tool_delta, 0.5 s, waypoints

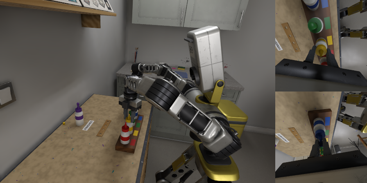R 11 449 860, -2 88 -47, 100 1 -4, 12. L -16 472 713, -1 100 1, 82 1 -58, 34. Base. Camera 1481, 2 40 91, 100 -6 0

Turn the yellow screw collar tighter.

R492499485500501500489 L499500504499501622495
